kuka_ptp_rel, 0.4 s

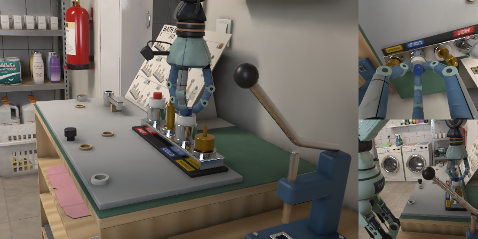R joints 16 45 64 2 63 -66, 599 -179 121, 1 0 -100, 66 75 0, 27, tips 0 -22 146, 19 11 147, -19 11 147. Torso joints 285. Base. Camera 239 -889 325, 42 86 -28, 91 -42 5

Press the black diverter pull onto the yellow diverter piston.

PTP_REL {A1 -0.25, A2 -3.40, A3 1.76, A4 -0.07, A5 1.62, A6 0.34}
GRIP(38.1)
SET_thumb({thumb_x 0.0, thumb_y -4.9, thumb_z 1.0})
SET_index({index_x 5.1, index_y 3.4, index_z 0.5})
SET_middle({middle_x -5.1, middle_y 2.7, middle_z 0.7})
